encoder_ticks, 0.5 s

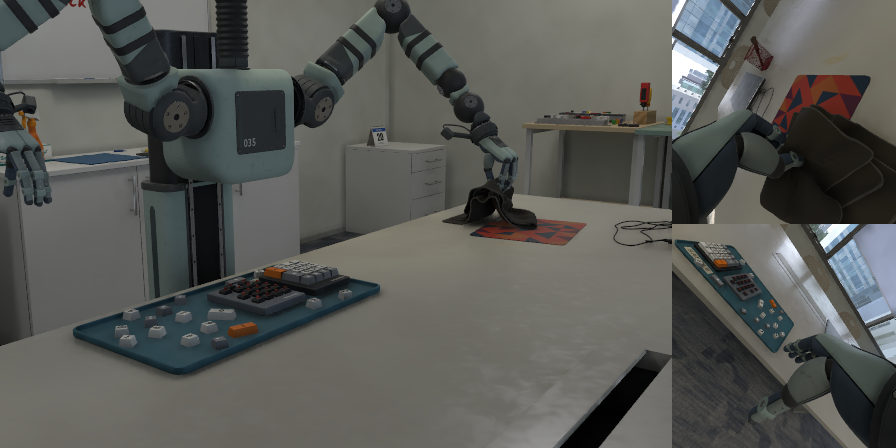R joints 165 27 -106 114 -72 -29 -60, 182 -546 167, 0 0 -100, 100 0 0, 81, tips 13 -10 103, 18 89 104, 3 90 105, -11 90 102. L joints 160 39 -24 113 -5 -5 -51, 464 412 79, 1 1 -100, -99 15 0, 5, tips 14 -24 105, 18 -42 106, 3 -41 107, -11 -39 103. Torso joints 590. Base. Camera 1171 -1070 334, -61 77 -20, 78 62 -1
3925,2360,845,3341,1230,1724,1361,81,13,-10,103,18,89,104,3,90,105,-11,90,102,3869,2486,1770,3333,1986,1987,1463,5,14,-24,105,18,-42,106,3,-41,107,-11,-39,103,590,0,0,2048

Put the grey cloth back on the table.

3926,2360,844,3341,1230,1723,1361,81,13,-10,103,18,89,104,3,90,105,-11,90,102,3770,2349,1981,3405,2055,2109,1670,0,21,-74,71,13,-11,86,5,-23,95,-11,-38,102,590,0,0,2048
